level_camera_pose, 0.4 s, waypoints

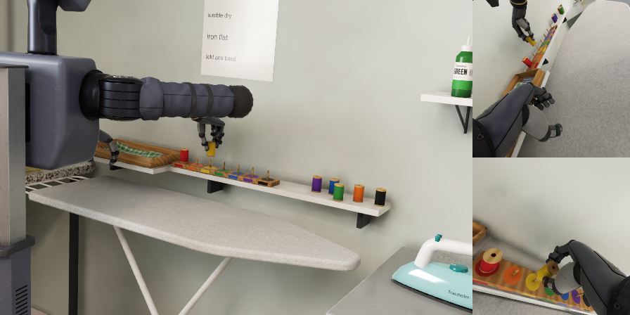R -66 337 1925, 14 98 15, 67 -21 72, 24, tips 14 27 125, 23 67 125, 6 66 125, -10 43 56, -22 41 51. L -439 421 1912, 9 100 2, -99 9 -13, 45, tips 15 -17 124, 21 -77 125, 4 -76 126, -13 -78 122, -28 -79 109. Base. Camera 1403, 1 19 98, 100 -7 0
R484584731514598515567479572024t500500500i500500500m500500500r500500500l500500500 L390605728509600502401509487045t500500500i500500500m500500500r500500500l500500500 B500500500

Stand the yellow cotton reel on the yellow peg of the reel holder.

R484589731514598515567479571009t502514496i499494499m500493497 L390605728509600502401509487044m500501500
